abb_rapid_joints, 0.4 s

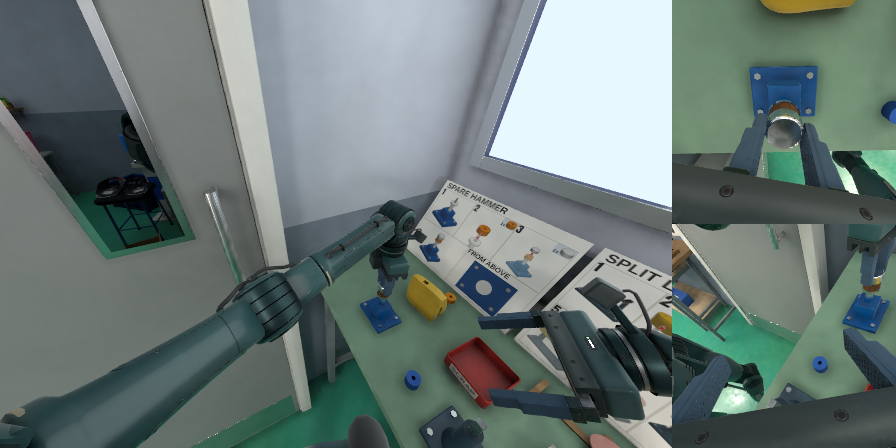R joints -11 43 22 135 -79 85 -37, 313 -204 243, 20 82 -54, 95 -29 -9, 110. L joints 63 -15 -50 47 39 -101 154, 534 -73 129, 0 0 -100, -96 -30 0, 32. Torso joints 492. Base. Camera 118 10 589, 83 9 -55, 11 -99 0
T_ROB_R: MoveAbsJ [-10.9,43.0,22.2,134.9,-78.8,85.1,-37.4], vmax, fine, tool0;
T_ROB_R: g_MoveTo 110.0;
T_ROB_L: MoveAbsJ [63.5,-14.6,-50.2,47.0,38.8,-100.6,154.0], vmax, fine, tool0;
T_ROB_L: g_MoveTo 32.5;
Set_torso [491.9];
Set_base [0.0,0.0,0.0];

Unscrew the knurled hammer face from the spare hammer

T_ROB_L: MoveAbsJ [63.4,-14.5,-50.0,47.2,39.0,-100.3,154.1], vmax, fine, tool0;
T_ROB_L: g_MoveTo 47.5;
Set_base [0.1,0.0,0.0];
